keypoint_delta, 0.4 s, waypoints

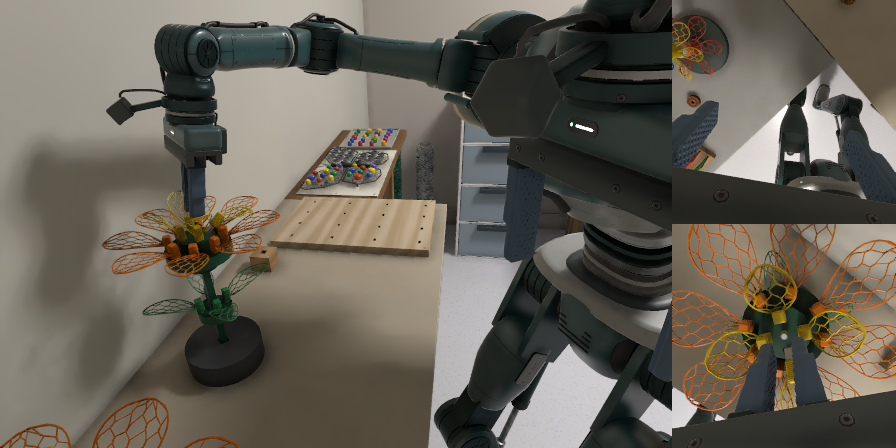R -227 246 562, -17 98 -10, -56 -1 83, 15. L 141 174 220, 0 100 0, -29 0 96, 110. Base. Camera 518, -4 46 89, 100 9 0

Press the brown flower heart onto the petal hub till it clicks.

R501473500 L500500500 B500500500
